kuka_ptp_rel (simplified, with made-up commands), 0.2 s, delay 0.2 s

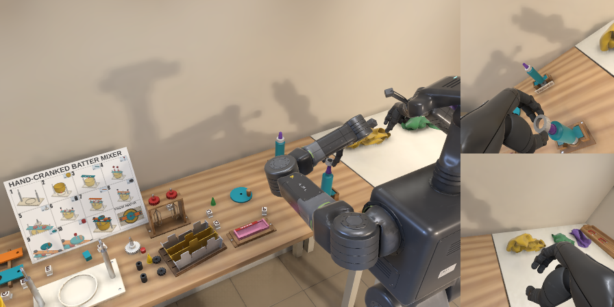R joints 43 57 -21 123 38 -103 82, 469 -355 288, 28 17 -95, 69 -72 7, 30, tips 15 24 124, 23 69 125, 6 69 126, -10 40 66, -21 39 60. L joints 79 -1 -80 87 40 -101 88, 479 -103 211, 0 0 -100, -99 -15 0, 24, tips 15 -26 124, 24 -66 126, 5 -64 125, -10 -43 56, -22 -41 51. Torso joints 377. Base. Camera -386 677 1059, 74 -33 -58, -43 -90 -4

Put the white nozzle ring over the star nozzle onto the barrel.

R: GRIP(30.3)
L: PTP_REL {A1 -1.32, A2 0.19, A3 -0.86, A4 -0.13, A5 -1.17, A6 0.97, A7 0.39}
L: GRIP(9.2)
